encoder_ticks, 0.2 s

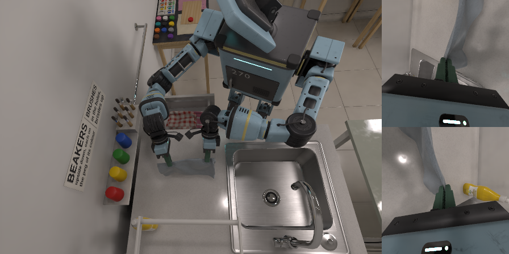R joints 81 28 -48 81 66 -82 -85, 632 -153 1084, 39 38 -84, 71 46 54, 3. L joints 109 6 -92 88 62 -93 20, 541 -15 1085, 53 15 -84, -72 -44 -53, 3. Torso joints 493. Base. Camera 782 149 1975, -34 -30 -89, -48 87 -11
2974,2371,1501,2968,2803,1113,1080,3,3287,2112,996,3044,2759,994,2280,3,493,0,0,2048

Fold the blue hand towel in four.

2996,2338,1495,2908,2803,1113,1061,4,3286,2137,1001,3051,2759,1025,2225,4,493,0,0,2048
